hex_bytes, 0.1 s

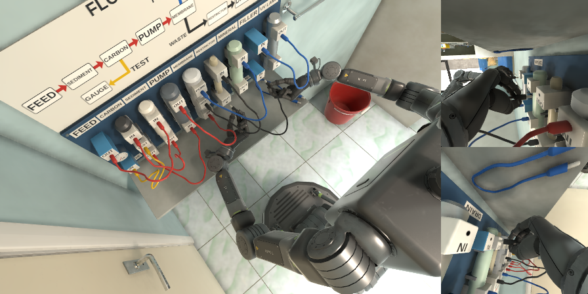R 118 833 589, -96 -26 1, -25 92 -31, 6, tips 15 38 124, 24 60 125, 6 58 125, -10 43 56, -22 42 51. L -30 837 475, 5 -59 80, -74 -56 -36, 6, tips 15 -34 124, 24 -54 125, 6 -56 125, -10 -43 56, -22 -42 51. Base. Camera 972, -10 92 37, 99 11 0

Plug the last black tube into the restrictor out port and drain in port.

81D7F38227FA80984BFFF80080080080080080080A7F27F380080080080080080082480681A8008007F8FFF800800800800800800800800800800800800800800800800800800
